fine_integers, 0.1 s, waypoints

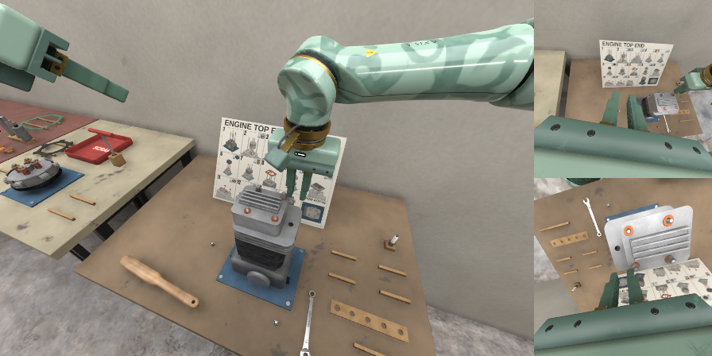R 462 -59 284, 1 0 -100, 34 94 0, 15. L 495 234 467, 58 -41 -71, -57 -82 0, 15. Base. Head 0 41. Camera 181 0 567, 75 0 -66, 0 -100 0
46197,-5941,28381,5453,30833,4,1514,49469,23396,46664,25794,-8133,10683,1527,0,0,0,12,7218

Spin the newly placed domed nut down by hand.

45808,-5321,28430,5511,30927,-12,1514,49441,23338,46688,25875,-8103,10647,1527,-25,5,-2,-41,7219
